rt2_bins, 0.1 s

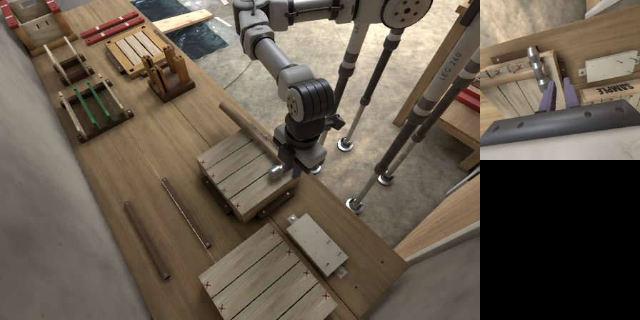R 668 115 124, 5 0 -100, -1 100 0, 16. Base. Camera 932 329 686, -27 -47 -84, -81 59 -7

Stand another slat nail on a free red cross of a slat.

0 131 147 128 128 127 128 218 128 128 128
